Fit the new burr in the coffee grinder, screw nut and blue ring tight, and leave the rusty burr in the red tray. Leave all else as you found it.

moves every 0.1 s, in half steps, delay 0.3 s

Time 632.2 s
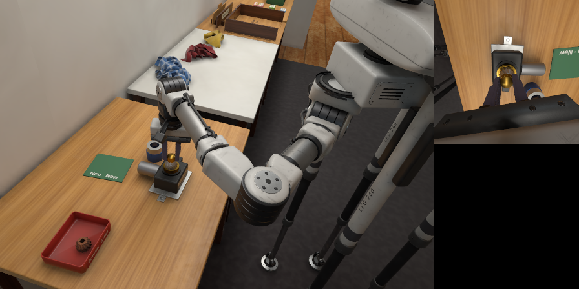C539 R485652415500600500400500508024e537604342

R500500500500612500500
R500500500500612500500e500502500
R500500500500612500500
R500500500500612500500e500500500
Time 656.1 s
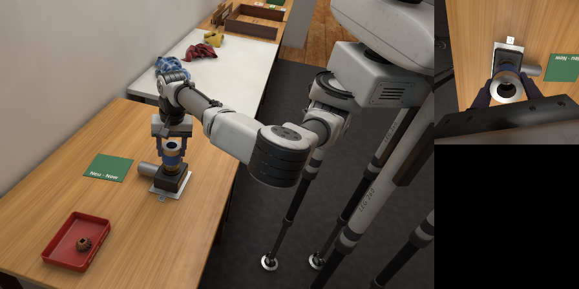C539 R485651415500600500402500483057e539580344

hold
hold
hold
R500500500
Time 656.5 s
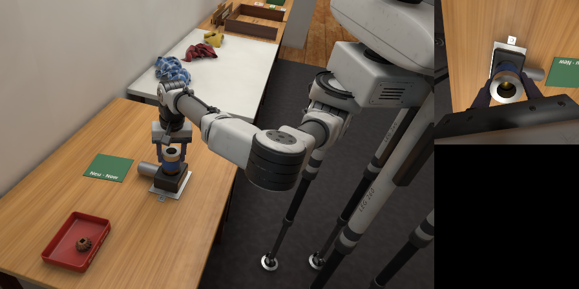C539 R485654415500600500402500481057e539582343

R500502500
R500504500
hold
R502502500
R502502500
R500504498502500498500
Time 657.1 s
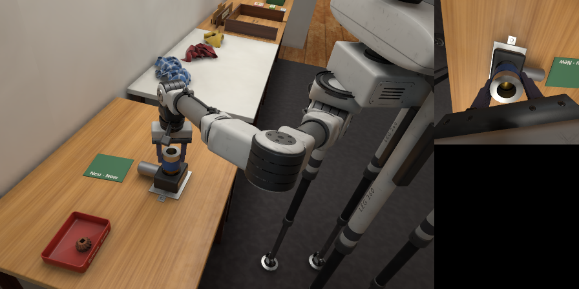C539 R485655415500600500402500482057e539582343

hold
hold
R500504500
hold
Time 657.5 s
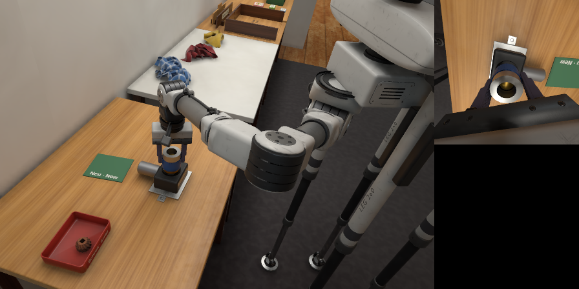C539 R485655415500600500402500482057e539582343

R500502500
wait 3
R496502499
R496504497
R499502496
hold
R504502499
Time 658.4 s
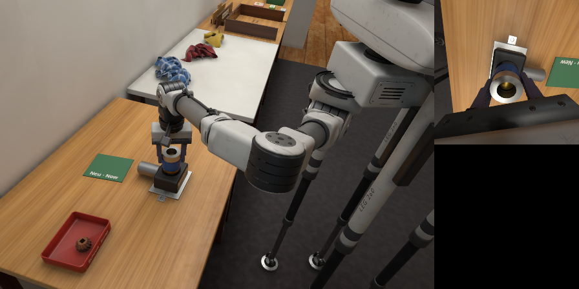C539 R485655415500600500402500482057e539583343

hold
R506502503
R503502505498500500500
R501502506
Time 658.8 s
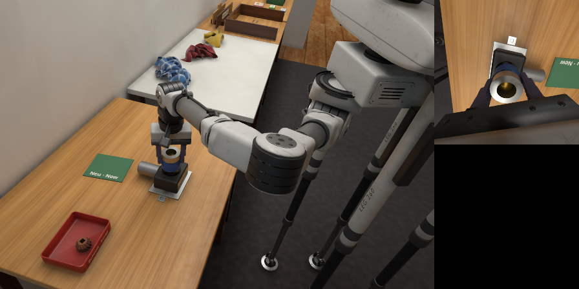C539 R485655414500600501402500481057e539583343

R499502506
R497502506
R498500502
R496500501
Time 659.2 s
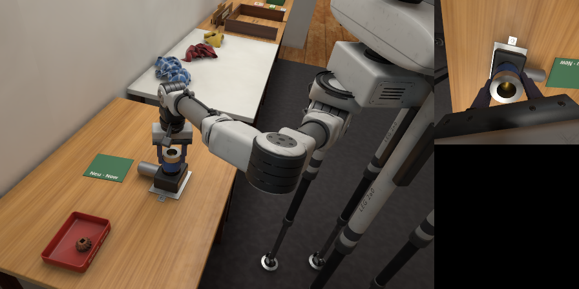C539 R486655414500600500402500481057e539583343

R496500499
R500502500
hold
R502500500
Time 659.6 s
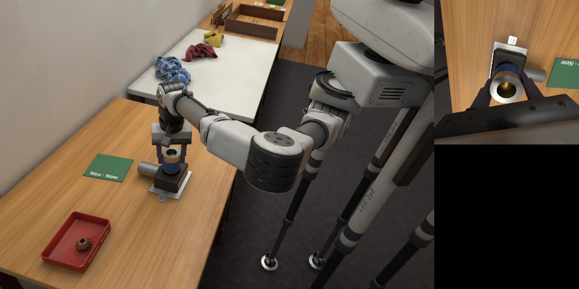C539 R485655415500600500402500481057e538583344

hold
hold
R500498500500502500500
R500500500500516500500
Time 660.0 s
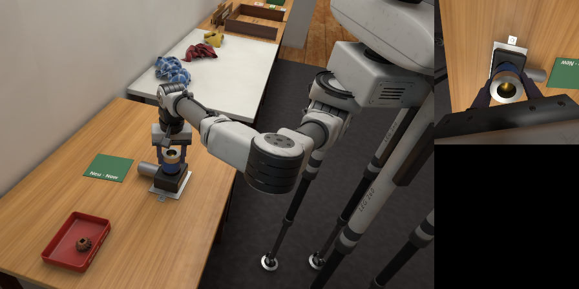C539 R485656415500600500402500481057e539583343

R500502500500534500500
R500504500500560500500
R500502500500584500500
R500504500500594502500
R500502500500596502500
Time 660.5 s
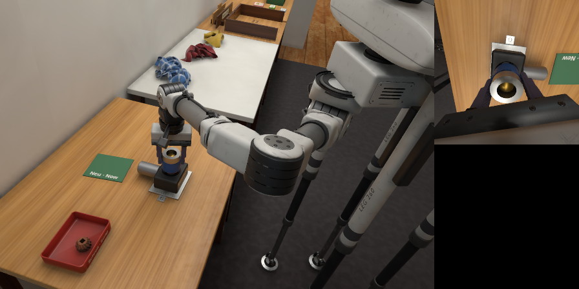C539 R485656415500600500400500494057e539584343

R500502500500598502500
R500502500500598502500
R500502500500596502500
R500502500500596502500
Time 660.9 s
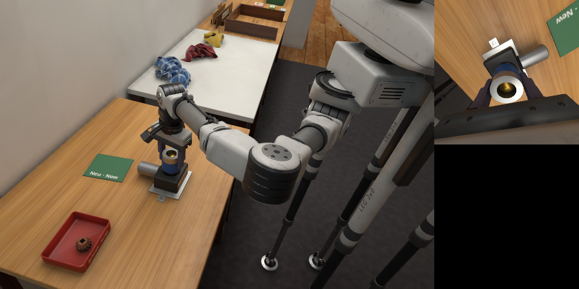C539 R485656415500600500417500555057e538589342

R500502500500598502500
R500502500500598502500
R498502500502596502500
R498502500502596502500
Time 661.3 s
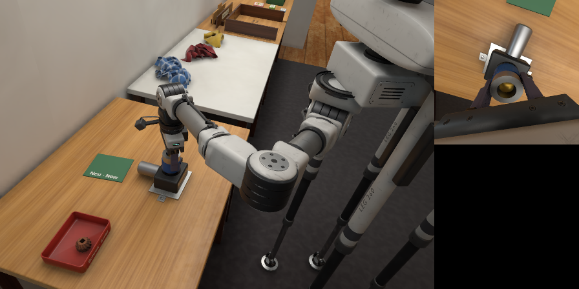C539 R486656415501600500474500596057e538593342

R498502500502598502500
R498502500502598502500
R498502500502596502500
R498502500502596502500
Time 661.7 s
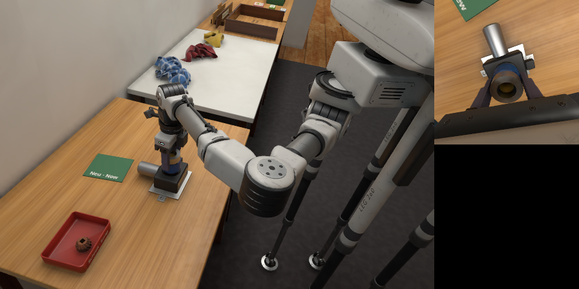C539 R486656414501600500543500590057e538597342

R498502500502596502500
R498502500502598502500
R498502502502598502500
R500502502502596502500
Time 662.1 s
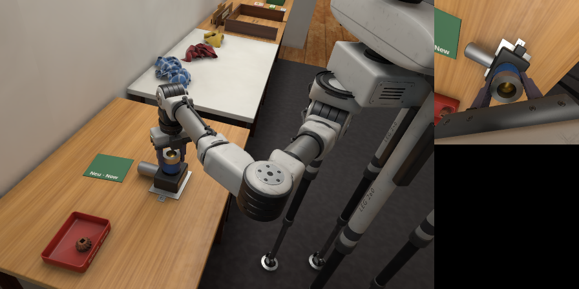C539 R485656414501600499592499540057e538600342

R500502502502596502500
R500502502502598502500
R500502502502598500500
R500502502502596500500
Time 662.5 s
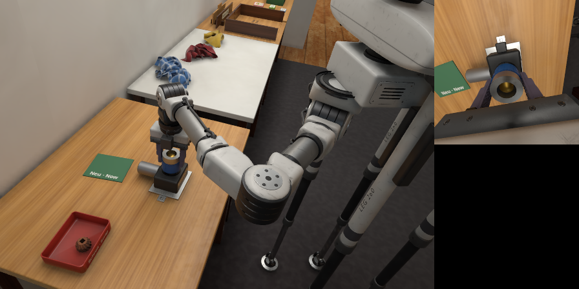C539 R485657414501600499592499462057e537603342

R500502500502596500500
R500502500502598500500
R500502500502598500500
R500502502502596500500
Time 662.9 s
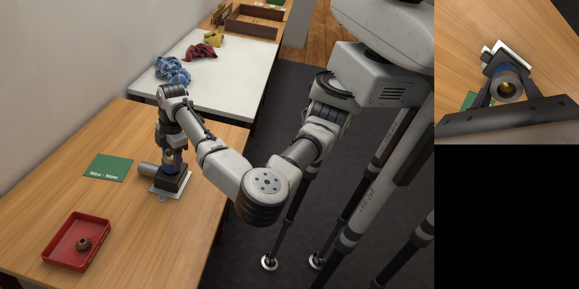C539 R485657415500600499545499411057e537605342

R500502502502596500500
R500502500502594500500
R500502500502584500500
R500502500502568500500
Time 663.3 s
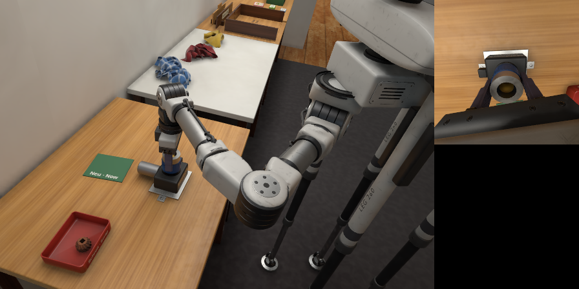C539 R485657415500600499484499401057e537607342

R500502500502538500500
hold
R500502500502502500500
hold
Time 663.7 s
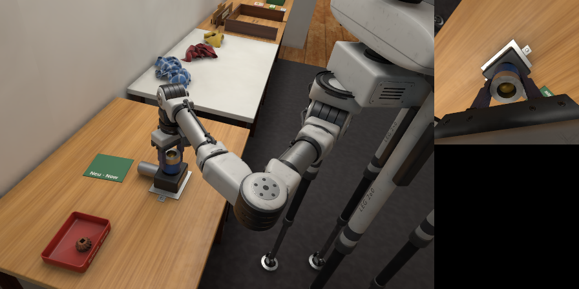C539 R485657415500600500430500429057e537608342

hold
R500502500502496500510e502492498
R500502498502492500500e505496497
R500502498502482500500e505500497
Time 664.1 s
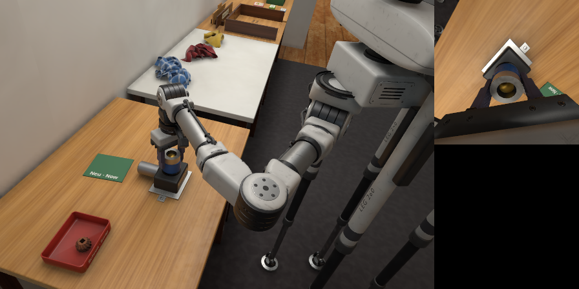C539 R485657415500600500426500433057e537608342

R500500500502468500500
R500500500502438500500
R500500500502410500500
R500500500500396498500e500502500
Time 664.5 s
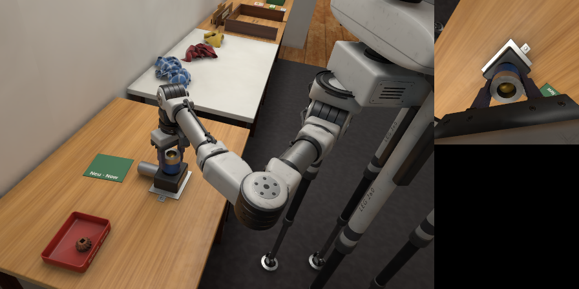C539 R485657415500600500430500429057e537607342

R500500500500394498500
R500500500500394500500e500500500
R500502500500394500500
R500500500500394500500e503498496
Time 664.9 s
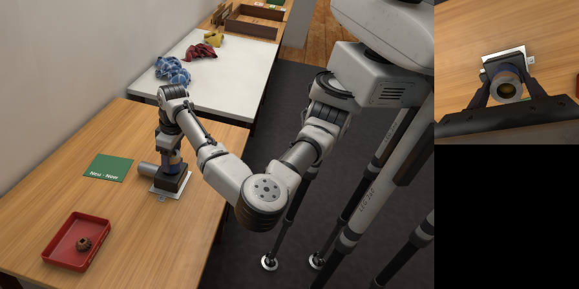C539 R485657415500600500481500402067e538608342

R500500500500394500500
R500500500500394500500e498498502
R500500500502394498500
R500498500502396498500
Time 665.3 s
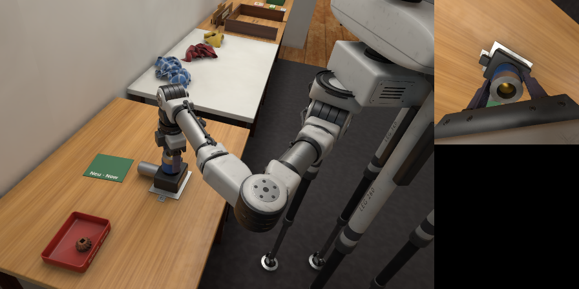C539 R485657415500600500563500423067e538608342

R500498500500396498500e500500500
R500500500500394500500
R500502500500394500500e500496500
R500502500500394498500
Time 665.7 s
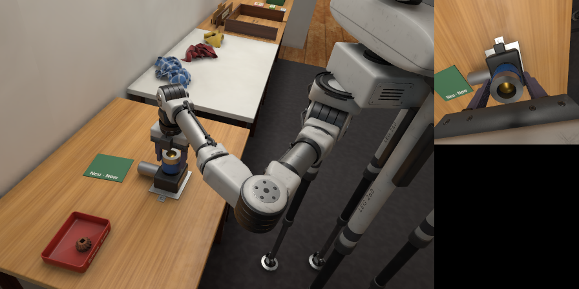C539 R485657415500600501598500479067e538609342

R500500500500394498500
R500500500500394500500e500500500
R500500500500394500500
R500500500500394498500
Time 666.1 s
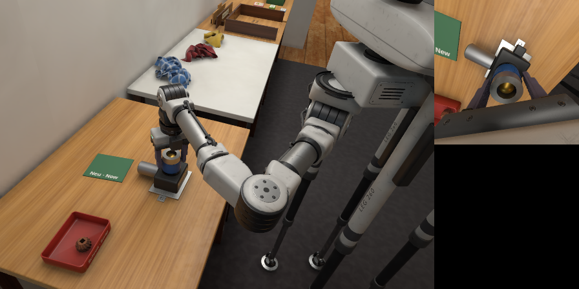C539 R485657415500600500578500562067e538610342

R500500500502394498500e502504498
R500500500500394500500
R500500500500396500500
R500500500500396500500e500502500
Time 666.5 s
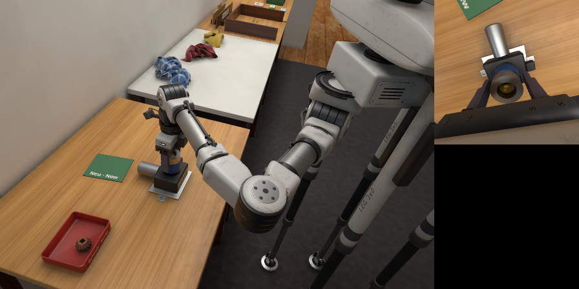C539 R485657415500600500522500598067e537610342

R500500500500394498500
R500500500502394498500
R500500500502394500500e500504502
R500500498500394500500
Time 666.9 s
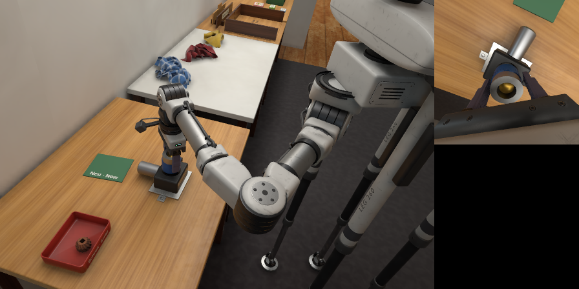C539 R485657415500600500439500579067e537610342

R500500500500396500500
R500500500500410500500e500500500
R500500500500428498460
R500500500500456498460
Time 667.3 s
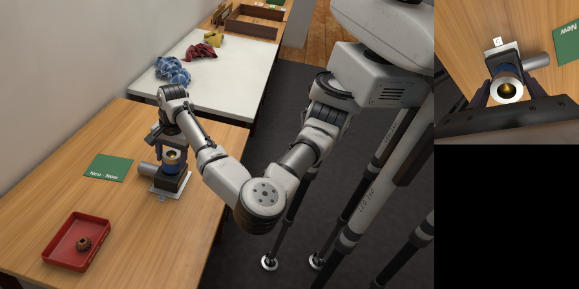C539 R485657414500600500401500514067e538612342

R500500500500486500460
R500500500500526502500
R500500500500560500460
R500500500500586502490e500492500
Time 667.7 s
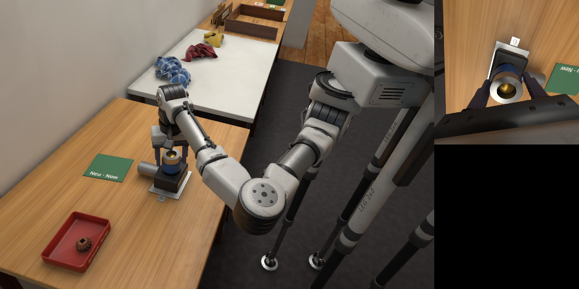C539 R485657415500600500405500470066e537612342

R500500500500604502490
R500500500500612502490
R500500500500612502500e500494500
R500500500500612502500
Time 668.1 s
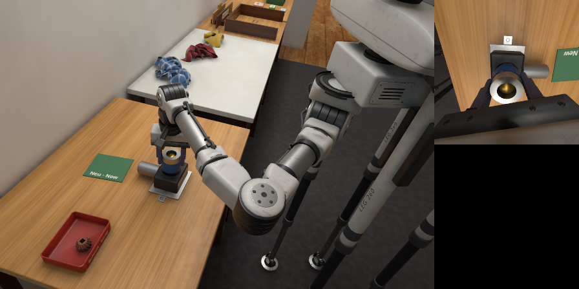C539 R485657415500600500401500517057e537611342

R500500500500612502500e503492496
R500500500502612502500
R500500500502612502500e505498497
R500500500502612502500
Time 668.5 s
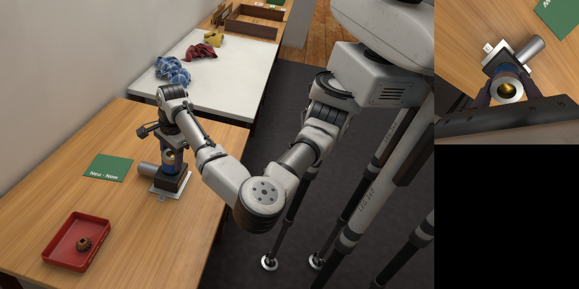C539 R485657415501600500446500584057e537610342

R500500500502612502500e502496498
R500500500502612502500
R500500500502612502500e505498497
R500500500502612502500
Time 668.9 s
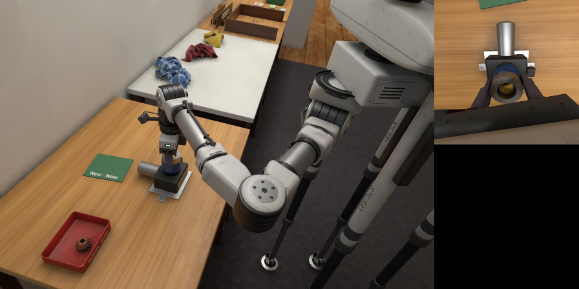C539 R485657415501600500515500599057e537610342

R500500500502612502500
R500500500502612502500e505500497
R500500500502612502500
R500500500502612502500e502496498
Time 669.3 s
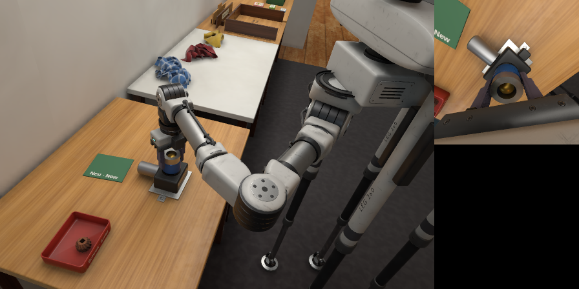C539 R485657415501600500583500556057e537609342

R500500500502612502500
R500500500502612502500e505500497
R500500500502612502500
R498500500502612502500e505500497
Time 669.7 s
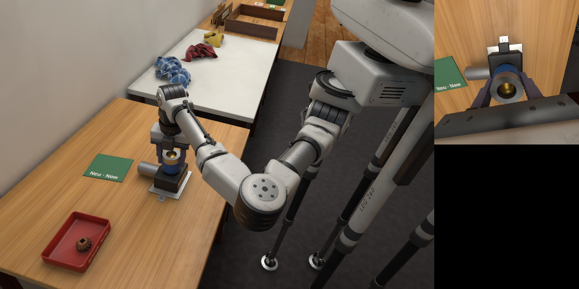C539 R485657415501600500597499477057e537608342

R498500500502612502500
R498500500502612502500e505498497
R498500500502612502500
R498500500502612502500
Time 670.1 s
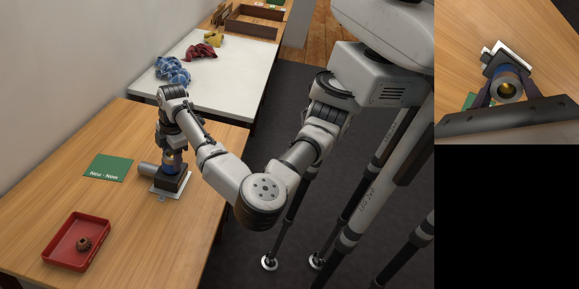C539 R485657415500600500550499413057e537608342

R498500500502608502510e502496498
R498500500502594502500
R498500500502574500500
R500500500502542500500
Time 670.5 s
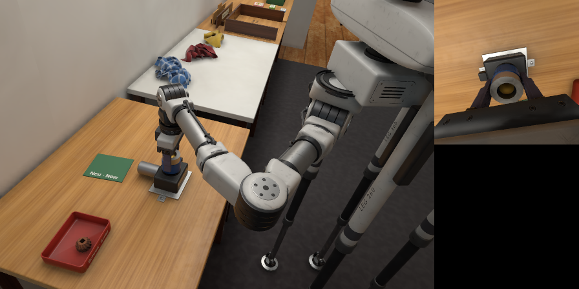C539 R485657415500600500470500405057e537608342

hold
hold
hold
hold
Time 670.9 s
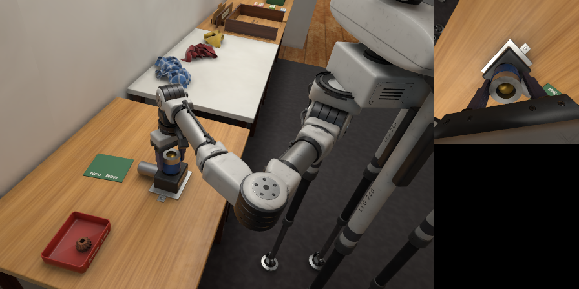C539 R485657414500600500425501434067e538608342

hold
R498500502500486500500
R498500502500466502500
R500500500500434500500e500494500
R500500500500408500500
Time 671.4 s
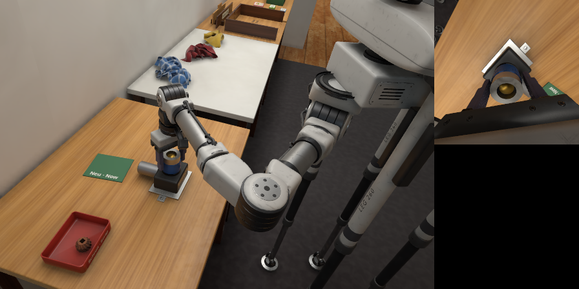C539 R485657415500600501426501433067e538608341

R500500500500396500500
R500500500500394500500e500504500
R500500500502394498500
R500500500502394498500e500498500
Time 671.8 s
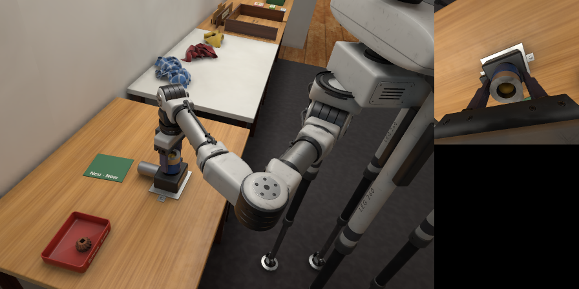C539 R485657415499600500479500402067e538608342

R500500500500394500500
R500500500500394500500
R500500500500394500500
R500500498500394498500e500498500
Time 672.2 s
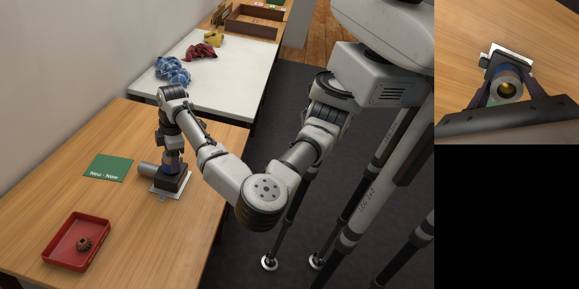C539 R485657415500600501546501411067e538608342

R500500500500394498500
R500500500500394500500
R500500500500394500500e500504500
R500498500500394500500
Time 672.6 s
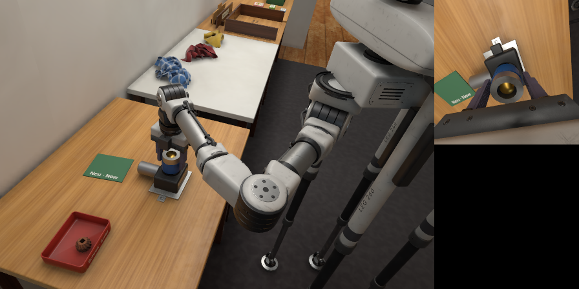C539 R485657415500600500595500469067e538609342

R500500500502394500500e502500498
R500500500502394500500
R500500500500394498500
R500500500500394498500e498502502
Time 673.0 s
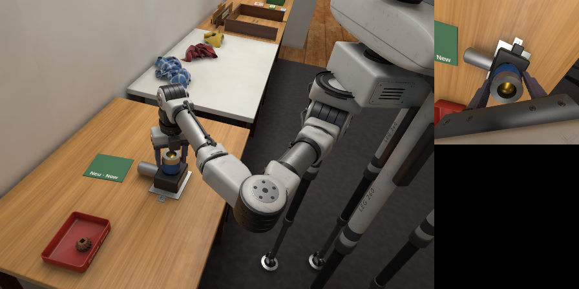C539 R485657415500600500589500545067e537609342

R500500500500394500500
R500500500500394500500
R500500500502394500500e500504502
R500500500502394500500
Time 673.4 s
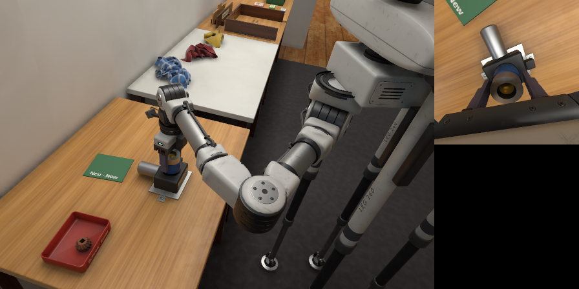C539 R485657415500600500522500597067e537610342

R500500500500394500500
R500500500500394498500e498502502
R500500500502394498500
R500500500502394500500
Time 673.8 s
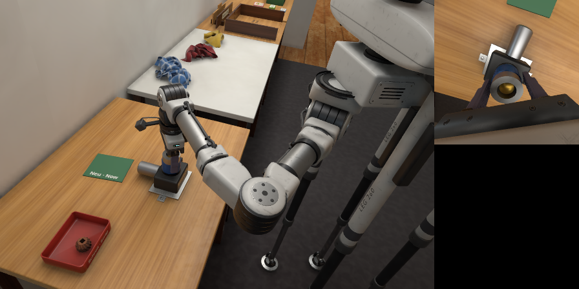C539 R485657415499600500447500585067e537612342

R500500500500394500500e500504500
R500500500500396500500
R500500500500410500500
R500500500502428500460e500502502
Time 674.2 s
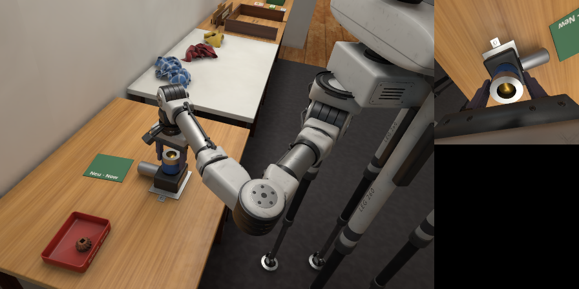C539 R485657415500600500403500523067e537612342

R500500500502456500460
R500500500500486500460
R500502500500526500500
R500500500500558500460
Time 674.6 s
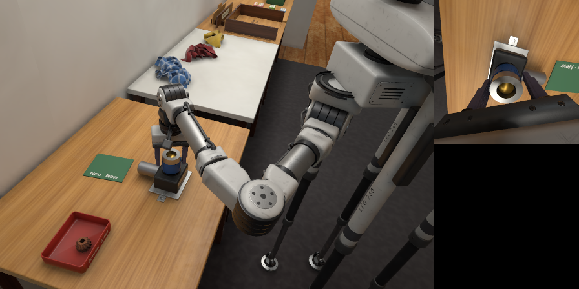C539 R485657415500600500404500473067e537613342

R500500500500586500490e503492496
R500500500500604500490
R498500500498612502490
R498500500498612502500e500496498
